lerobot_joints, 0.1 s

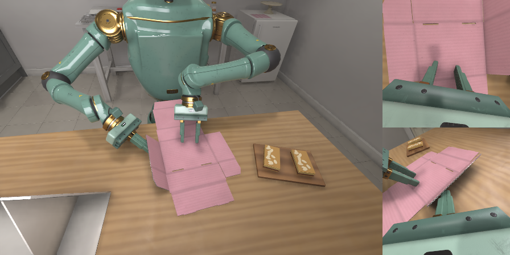R joints 52 50 -50 108 -116 43 -29, 575 -129 25, 49 72 -49, 83 -57 0, 0. L joints 98 19 -96 104 -150 92 51, 545 16 17, 43 -9 -90, -20 -98 0, 40. Torso joints 231. Base. Camera 996 -90 491, -72 17 -67, 19 98 5
{"right_j1.pos": 51.7, "right_j2.pos": 49.6, "right_j3.pos": -49.7, "right_j4.pos": 107.8, "right_j5.pos": -115.6, "right_j6.pos": 42.8, "right_j7.pos": -28.7, "right_grip.pos": 0, "left_j1.pos": 97.7, "left_j2.pos": 19.3, "left_j3.pos": -95.9, "left_j4.pos": 104.0, "left_j5.pos": -149.9, "left_j6.pos": 92.2, "left_j7.pos": 50.9, "left_grip.pos": 37, "t1.pos": 230.8, "forward.pos": 0.0, "left.pos": 0.0, "turn_left.pos": 0.0}

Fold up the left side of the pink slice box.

{"right_j1.pos": 59.3, "right_j2.pos": 47.2, "right_j3.pos": -52.8, "right_j4.pos": 107.9, "right_j5.pos": -121.6, "right_j6.pos": 52.6, "right_j7.pos": -23.9, "right_grip.pos": 0, "left_j1.pos": 97.2, "left_j2.pos": 19.2, "left_j3.pos": -96.1, "left_j4.pos": 103.6, "left_j5.pos": -149.8, "left_j6.pos": 91.7, "left_j7.pos": 50.7, "left_grip.pos": 37, "t1.pos": 230.6, "forward.pos": 0.0, "left.pos": -0.2, "turn_left.pos": 0.0}
